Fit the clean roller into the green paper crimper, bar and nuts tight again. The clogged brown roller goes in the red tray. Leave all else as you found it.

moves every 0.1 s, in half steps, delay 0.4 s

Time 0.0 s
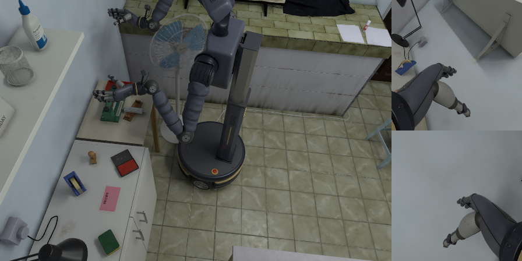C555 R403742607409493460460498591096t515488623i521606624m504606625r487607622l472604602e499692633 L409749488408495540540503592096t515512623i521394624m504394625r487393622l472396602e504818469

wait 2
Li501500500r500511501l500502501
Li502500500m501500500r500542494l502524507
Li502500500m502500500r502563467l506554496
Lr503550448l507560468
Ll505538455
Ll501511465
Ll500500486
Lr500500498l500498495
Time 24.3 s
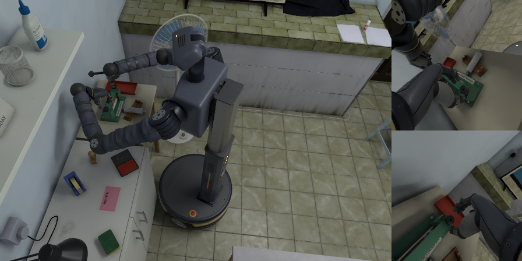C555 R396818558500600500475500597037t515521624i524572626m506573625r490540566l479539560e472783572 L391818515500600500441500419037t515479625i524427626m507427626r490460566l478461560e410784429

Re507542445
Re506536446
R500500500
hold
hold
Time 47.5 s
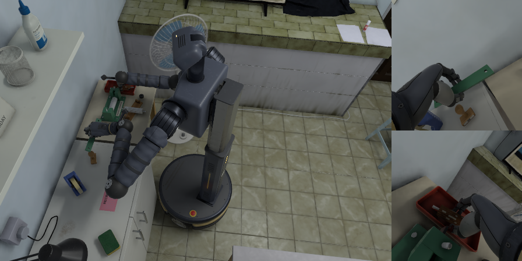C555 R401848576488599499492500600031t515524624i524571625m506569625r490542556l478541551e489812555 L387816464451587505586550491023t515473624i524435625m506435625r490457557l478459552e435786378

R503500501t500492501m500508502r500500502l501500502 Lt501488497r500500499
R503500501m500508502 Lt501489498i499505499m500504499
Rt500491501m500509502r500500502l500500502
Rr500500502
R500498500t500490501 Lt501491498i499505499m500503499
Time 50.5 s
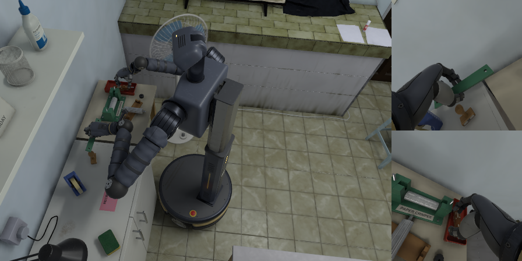C555 R411825559491599495402492521043t515518624i524576625m506576625r490540566l479539560e511809582 L387816464451587505586550491024t516474624i523435626m506435625r490457557l478458551e435786378

R514500477501462502500 Lt500495498m500501499r500501502
R513500480499462503500 Lt500496499i500502499r500501503l501501502
R513500480499462503500 Lt501494499i500503499l500501502
R513502480499462503500 Lt501489498i500505499m500504499
R512502478499462503500 Lt502482495i499508498m500507498r500499499l500499499
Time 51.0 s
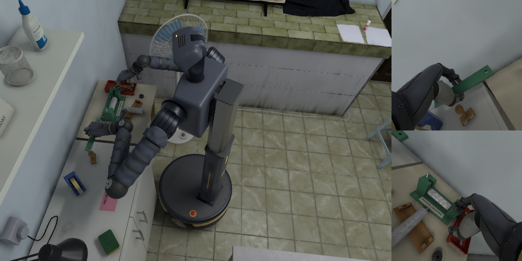C555 R415825552491599494402490481043t515518624i524576625m506576625r490540566l479539560e514806586 L387816464451587505586550491024t515474624i523435626m506435625r490458559l479459553e435786378

R512504478499462503500 Lt502481494i499509497m500508497r500499498
R513506480499464503500 Lt501483496m500507498r500499497l501499498
R513508480499464503500 Lt501485496i499508498l500499498
R511510481499462503500 Lt501486496m500506498r499499498
R511512481499462503500 Lt502487497i499506499m500505498r499499498l500499499
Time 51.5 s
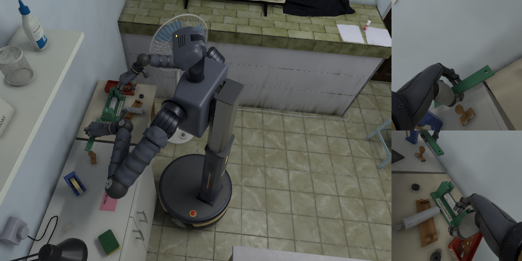C555 R418826547491599491414488451043t515518624i524576625m506576625r490540566l479539560e514803589 L387816464451587505586550491023t515473624i524435626m506435625r490458560l478460554e435786378

R511512481499462503500 Lt501489498i499505499l500500499
R510514482499462503500 Lt501491498m499504499
R510516482498462501500 Lt501493499i499504499m499503499
R511516483498462501500 Lt501494499i499503499m500502499r500501501l501501501
R511514483499462503500 Lt501495499m500501499r500501503l501501502
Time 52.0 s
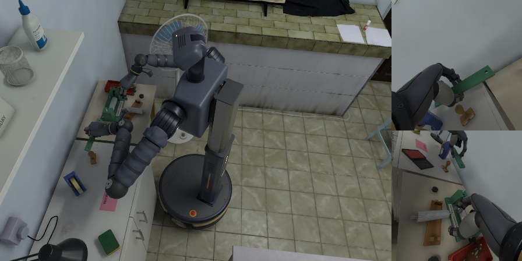C555 R421828541492599488437486424043t515518624i524576625m506576625r490540566l479539560e511802589 L387816464451587505586550491023t515473624i524435626m507435625r490457557l478458552e435786378

R510516482499462503500 Lt501495499i500502499m500501500r500501504l501501503
R510518482498464501500 Ll501501503
R507522486498472501500 Lt501493498i500503499m500502499r500501502
R505526490498482501500 Lt501492498i499504499m500503499
R505518492498490501500 Lt501491498r500500499l500499499
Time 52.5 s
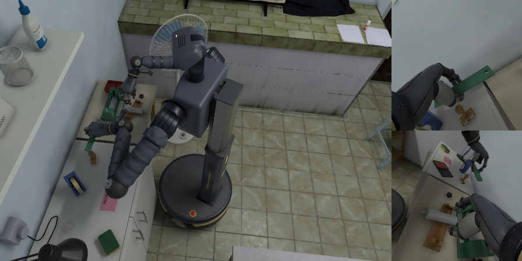C555 R424833536495599485469484406043t515518624i524576625m506576625r490540566l479539560e505802587 L387816464451587505586550491024t515474625i524435626m506434625r490458558l479459553e435786378

R502508496 Lt501488497i499506498m500505498r500499498l500499498
Lt501484496i499508498m500506498r500499497
Ll500499498
Lr500499498l500499498
Lt501485496r500499498
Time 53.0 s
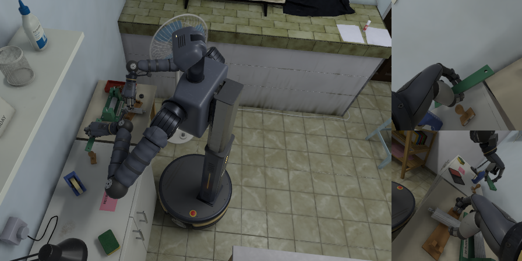C555 R426838533497598482488482402043t515518624i524576625m506576625r490540566l479539560e502803584 L387816464451587505586550491024t515474624i524435625m506435625r490458560l479459554e435786378

Lt501487497i499507498
Lt501488497i499506498m500505498
R500502500 Lt501489498i499506499
R502510499501502504500 Lt501490498i499505499m499504499
R505522497503506508500
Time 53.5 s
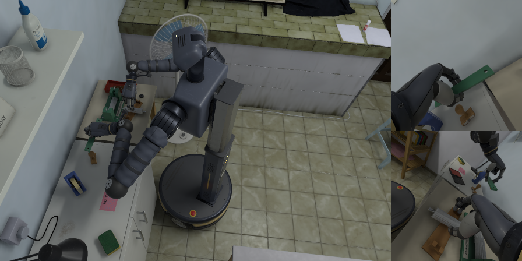C555 R426838533497598483487482402043t515518624i524576625m506576625r490540566l479539560e502803584 L387816464451587505586550491023t515473624i524435625m507435625r490457556l478458551e435786378

R504526495502504506500 Lt501491498i499504499m500503499
R501528494501502504500t500503500i500497500m500497500 Lt501493498i500503499m500502499r500500501
R499526496t500511500i500489500m500489500 Lt501494499r500501502l501501502
R499522496t501508499i499496500m500496499r500500499l500500499 Lt501495499i500503499m500501499r500501503
R499512498t500501500i500498500m500499500r499500500l501500500 Lt501492498i499504499m500503499l501501502
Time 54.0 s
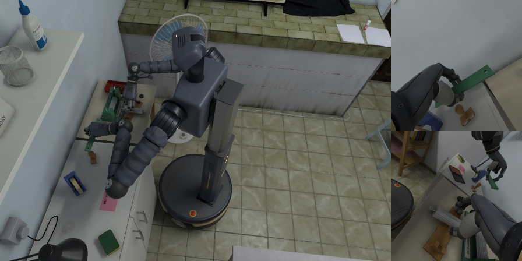C555 R426843532493598484486483403043t515518624i524576625m506576625r490540566l479539560e505805584 L387816464451587505586550491024t515474625i523435626m506435626r490457556l478458551e435786378

R500506500t501505499i499496499m500497499 Lt501489498i499505499m500504499r499500500
Rt502521494i499487497m499488497r500500498l500501498 Lt501487497m500505499r500499498l500499499
Rt504535486i498481494m499482493r500500497l500500497 Li499506498m500505498
R500498500t504539483i498480493m499481492l501500497 Lt501490498i499505499m500504499r500499498l500499498
R500482500500502500500i497480493m499481492r500500497l501501497 Lt501492498m500503499
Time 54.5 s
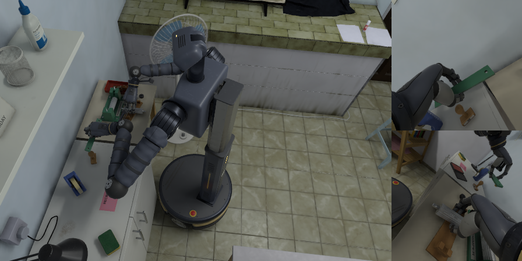C555 R426846531492598484485483403030t515525624i524569625m506570625r490540566l479539560e505806582 L387816464451587505586550491024t515474624i524435626m506435625r490458559l479460554e435786378

R498462501497506499500r500500497l501501498 Li500504499
R494452502494518502500t504537484l500500498 Lt500493499i500504499r500501501l500501501
R491454504491530501500t504534486i498482494m500483494r500501497l500500498 Lt500494499i500503499m500502499
R488460503489536502500t503531488i499483495m501485495l500500498 Lr500501502l501501502
R486462504489538502500t503528490i499485496m501487495r500501497l500501498 Lt501495499r500501502l501501502
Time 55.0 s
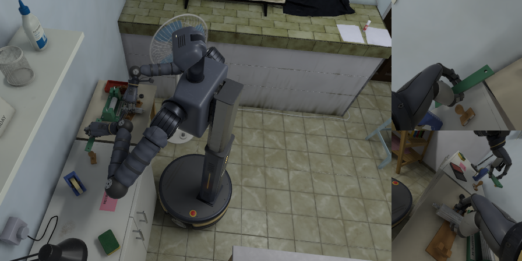C555 R425842531492598483482482403025t515527624i523567625m505567624r490540561l479540555e506805583 L387816464451587505586550491024t515474624i524435626m507435626r490457557l478458551e435786378

R488466503491536504500t502526491i499486496m500488495l500501498 Li499502499m500501499r500501502l501501502
R488466503489536505500t501523493i499488497m500489496r500501498 Lr500500502l500500502
R485470503489536505500t501521493i499489497m500490496l500501499 Lt501493498m499502499
R482472502492536505500t501520494i499490497r500501499 Lt501490498i500504499m499504499
R481476503493538507500t501519495i499491498m499491497r499502499 Lt501486496i499507498m499506498r500499498l500499498
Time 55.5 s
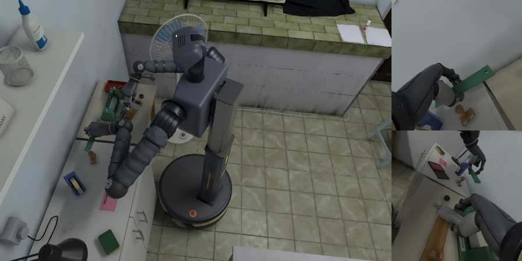C555 R422832532484596479454473415026t515527624i523567625m506568625r490541557l478541552e512807585 L387816464451587505586550491024t515475625i524435625m507435625r490459560l479460554e435786378

R479478504491538508500t502523493i498489497m499490496 Lt501482495i499509498m500508498
R476482504491536508500t502525492m499489496 Lr500499497
R474486505494536509500 Lr500499497l500499498
R473492503494536509500t502527491i499488496m500488495 Lt501485496i499508498m500506497
R471494502494538509500i499487496 Lt501487497i499507498m500505498l500499498
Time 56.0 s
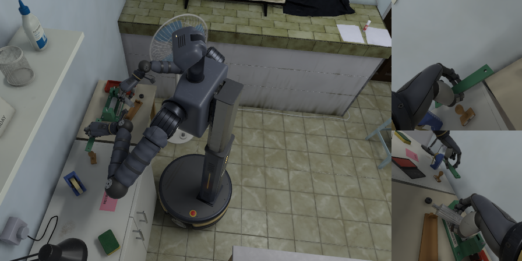C555 R416826533471593478430463439026t515526624i524567625m506567625r490543556l478542551e518810583 L387816464451587505586550491023t515473624i523435625m506435625r490458559l478459554e435786378

R468496502495538510500 Lt501489497i499505498m500504498
R466496503495536510500t503527490 Lt501490498i499505499
R466500503497536509500 Lt501491498i500504499m500503499
R467502505499538510500e492528422 Lt501490498i500505499m499504499
R466500503499538510500e488520434
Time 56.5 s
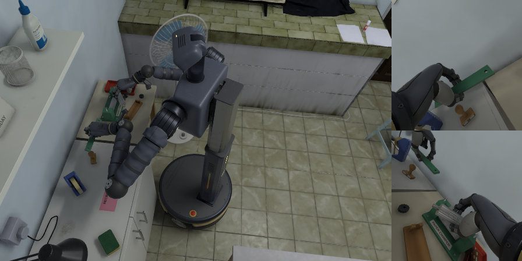C555 R406823535455588486416453472026t514526624i524566625m507567625r490543556l478542551e520818571 L387816464451587505586550491023t515473624i524435625m507435625r490457556l478458551e435786378

R466500503499536510500e486514445
R472508501499528510500e488510453 Lt500491498i499504499m500503499l501501500
R481514500500520507500e495508463 Lt500492498l501501501
R490512499502512503500e498502482 Lt500493499r500501501
Re499498503 Ll500500502
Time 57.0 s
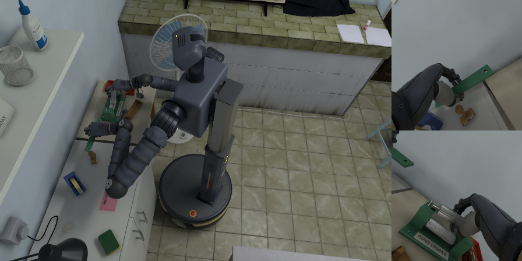C555 R397824536446584500416446500026t515526624i524566625m507567625r490543556l478542551e517825553 L387816464451587505586550491024t515474624i524435626m506435625r490457556l478458551e435786378

Lr500501502
Re498498516 Li500503499m500502499l500501501
Lt501494498i500502499l501501501
Lt501495499r500500502l501501502
R502498499 Lr500501502
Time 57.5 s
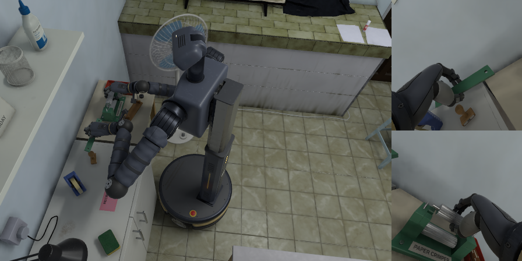C555 R394826536443582506418443508026t515526624i524566625m507567625r490543556l478542551e516826549 L387816464451587505586550491024t515474625i524435626m506435626r490458558l478459553e435786378

Lt501491498i499504499m500503499
R502500499 Lt501486496i499506499m500505498r500500499l500500499
R500510500500506500500e502500496 Lt501484496i499507499m500506498r499499498l500499498
R499522498503512501500e502502492 Li499507498r500499497
R501530497503510501500e503500501 Lt501486497l500499498
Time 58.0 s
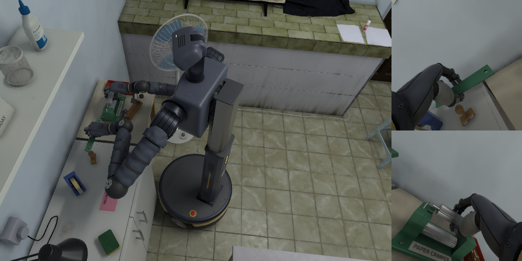C555 R394826537443582506418443507026t515526624i524566625m507567625r490543556l478542551e516825551 L387816464451587505586550491024t515474625i524435625m506435625r490459561l479460555e435786378

R502532499e504498514 Lt501488497r500499498l500499498
R501528502e505498511 Lt501489497i499505498m500505498
R501526502t503522493i498490497m499490496 Lt501490498i499505499m500504499r499499499
R503516501t501508498i499496499m500496499
R502506499t500499500i500501500m500501500 Lt501488497r500500499
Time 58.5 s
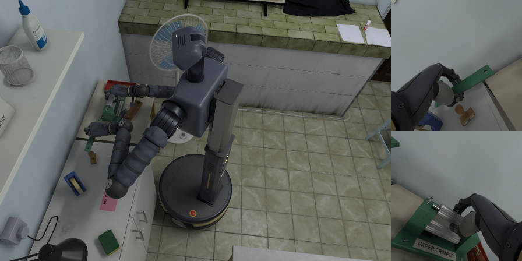C555 R394833536443582510419443512026t515526624i524566625m507567625r490543556l478542551e517825551 L387816464451587505586550491023t515473624i524436625m507435625r490457557l478458552e435786378

R500502500t500498500i501502500m500502500 Lt501489498
Rt500498500i500503500m500503500 Lt501491498i500504499
Rt500497500i500504500m500504500 Lt501492498m499503498
Rt500495500i500505500m500505500r500499502l500500502 Lt501494499i500503500m499503499r500500501l501501501
Rt500496500i500504500r500498506l500499504 Lm500502499r500501503l501501502
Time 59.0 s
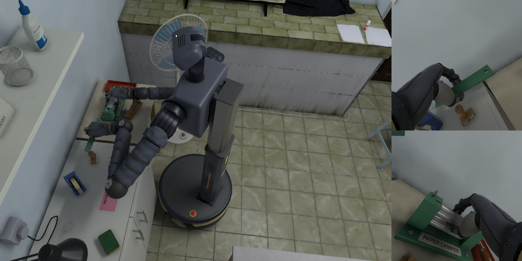C555 R394836536443582510419442512030t515523624i524568625m507569625r490543556l478542551e518826551 L387816464451587505586550491023t515474625i524435626m507435626r490457556l478458551e435786378

R506494498t500498500r500499504l501497504 L502498511i499503499
R517478496r501497504l501498505 L502498532499500496500l500501502
R525466498r501498504l500500503e510498520 L505498559500500488500t500495499i500502499r500500502
R532462505l500501503e515494533 L506498587498500482500m500501500r500501502l500500502
R539466523500498500500r500500502l501500502 L507498603497500481500t500493498i500503499m500502499
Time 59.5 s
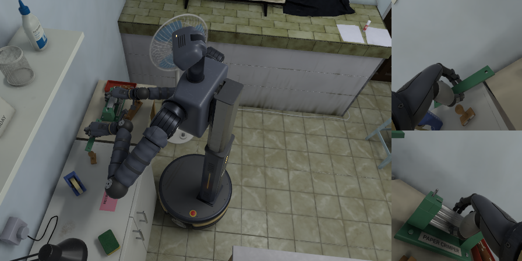C555 R395836536443582510419442512040t515519624i524574625m507574625r490541560l478540555e518826551 L387816465451587505586550491024t515474625i524435626m506435625r490458558l479459553e435787379

R548478548500496500500r499501502 L509496609499500479500e463544627
R554488568497496499500 L511496608499500479500r500500499l501500500e468530626
R558490574497496499500 L508496607499500479500t501489498i499505499m499505499r500499499l501500499e475518626
R558490574498496501500r500500501 L508498607499500479500t502485496i499507498m499507498r500499498l500500498e484510622
R555492574500496500500 L509498606499500479500t502483495i499508498m499508497r500499497e489500619
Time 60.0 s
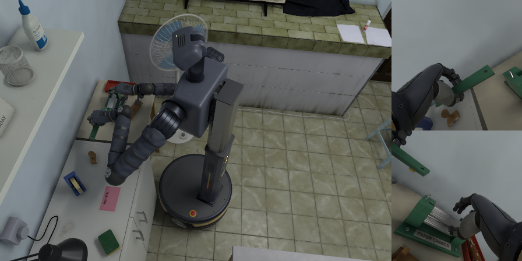C555 R406827543443582509419443510040t515519624i524574625m507575625r490540565l479539559e525824561 L389816491467594504594533491024t515474624i524435625m507434625r490459561l478459555e427800405

R546492563500496500500 L508496604499500479500t502485496m500507497l500499498
R534494545 L507496605499500479500t501487497i499507498m500506498r499499498l500499498
R520496527498498501500 L507504598499502479500t501488497r499499498
R509500511 L506516587500502481500i499506498m500505498
R502500503 L502526561500500486500t501489498i499506499
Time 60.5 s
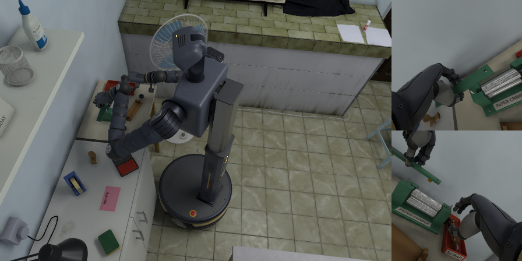C555 R420825562443582506419442508040t515519624i524574625m507575625r490540566l479539559e542815579 L392816520486599501599514491023t515473624i524435626m506435625r490458558l478459552e422802439

L499530527499500491500t501490498i499505499
L498526504m500504498
L501514497502500499500t501491498m500503499
L501504497t500493498i499504499r500500501
Ll501500501
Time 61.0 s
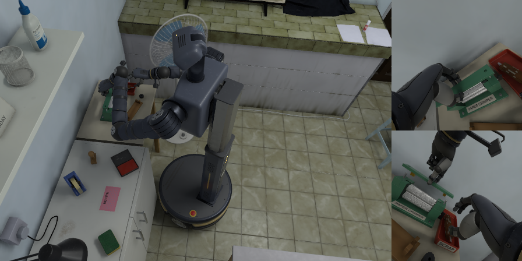C555 R422825564442582505419442508040t515519624i524574625m507575625r490540566l479539559e546812583 L393821537500600499600500490023t515473625i524435626m507435625r489457556l478458551e425800459

Lt500494499i500503499r500501502l501501502
Lt501492499i500504499
Lt501489497i499506498m499505498
Lt501489497r500499499l500499499
Lt501491498i499505499m500504499r500499498
